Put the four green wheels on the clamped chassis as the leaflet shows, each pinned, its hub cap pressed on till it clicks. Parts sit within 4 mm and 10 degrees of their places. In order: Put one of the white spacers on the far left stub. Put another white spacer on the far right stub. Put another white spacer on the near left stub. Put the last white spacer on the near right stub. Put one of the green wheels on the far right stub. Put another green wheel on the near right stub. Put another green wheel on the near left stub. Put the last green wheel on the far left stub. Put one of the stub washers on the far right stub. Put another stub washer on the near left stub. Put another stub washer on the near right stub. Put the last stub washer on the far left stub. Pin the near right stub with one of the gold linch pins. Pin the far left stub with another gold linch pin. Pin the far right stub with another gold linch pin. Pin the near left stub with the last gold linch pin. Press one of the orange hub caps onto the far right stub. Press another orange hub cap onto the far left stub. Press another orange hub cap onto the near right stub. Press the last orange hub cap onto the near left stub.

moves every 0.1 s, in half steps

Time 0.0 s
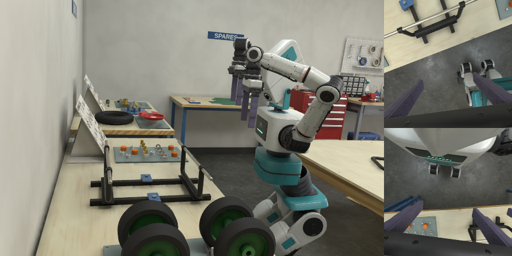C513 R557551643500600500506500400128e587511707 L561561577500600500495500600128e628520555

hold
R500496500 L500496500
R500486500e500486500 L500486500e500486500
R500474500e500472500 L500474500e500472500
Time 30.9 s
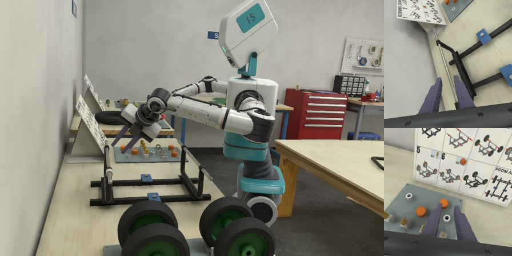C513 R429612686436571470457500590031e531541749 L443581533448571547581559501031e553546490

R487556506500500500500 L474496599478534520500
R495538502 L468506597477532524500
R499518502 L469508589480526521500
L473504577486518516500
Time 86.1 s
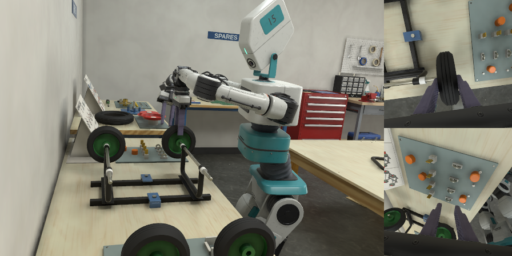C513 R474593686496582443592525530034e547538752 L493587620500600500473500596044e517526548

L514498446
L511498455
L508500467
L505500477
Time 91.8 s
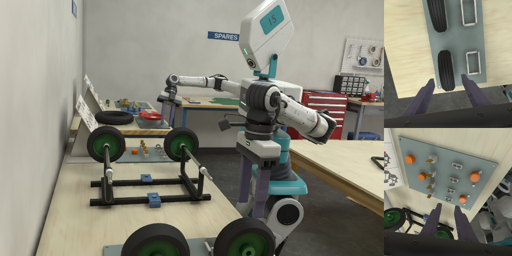C513 R474593686496582443592525530034e547538752 L542585437500600500473500596070e594542485

L499516497
L499534495
L499548495
L499556495
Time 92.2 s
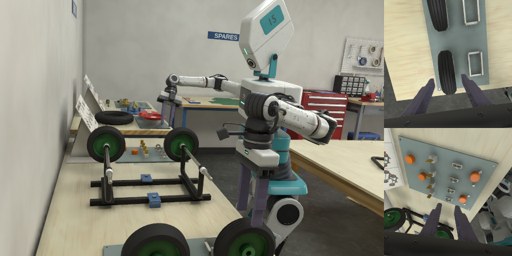C513 R474593686496582443592525530034e547538752 L542592436500600500473500596070e595542486

L499554497
L500544500
L500530500
L500518500
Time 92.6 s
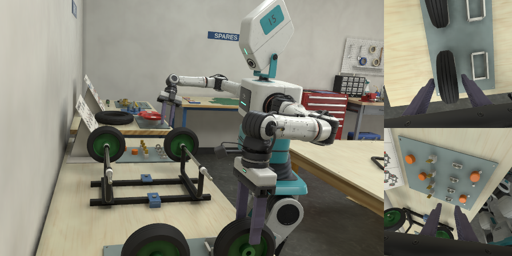C513 R474593686496582443592525530034e546538752 L542602435500600500473500596070e597543486

L500508500
hold
L500500500
hold
L500500500500500500460
L500500500500500500460
L500500500500500500460
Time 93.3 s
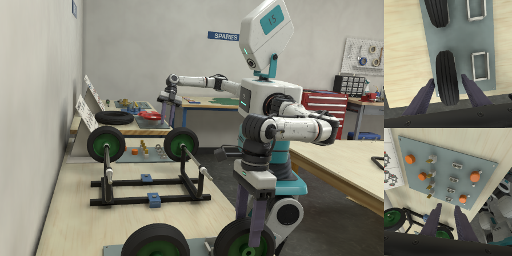C513 R474593686496582443592525530034e547538752 L542603435500600500473500596070e597543486

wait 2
L500500500500500500460
L500500500500500500490
L500500500500500500490
L500498500500500500490
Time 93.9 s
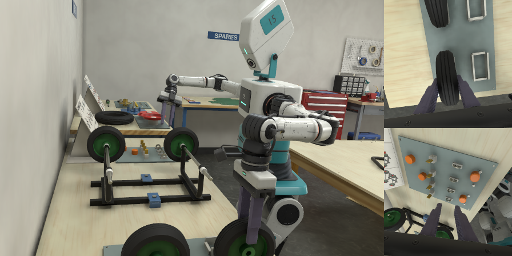C513 R474593686496582443592525530034e547538752 L542603435500600500473500596044e597543486

L500484500
L500466500
L499456506
L495456516
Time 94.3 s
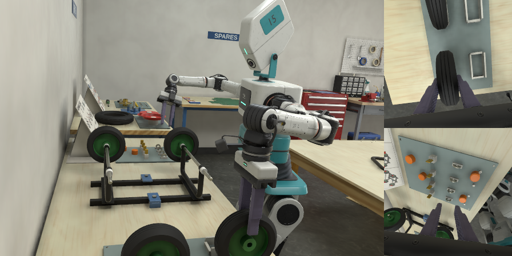C513 R474593686496582443592525530034e546538752 L542596436500600500473500596044e597542486

L485462536501500503500
L478468559500498507500
L473472579499498509500
L468474591500498512500
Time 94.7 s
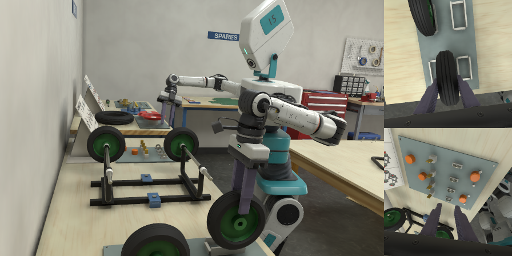C513 R474593686496582443592525530034e546538752 L538590447496600498472500596044e602543486

L464484597502496515500
L465496600501496517500
L475506602502498508500e524508503
L482510602505500496500e497504498
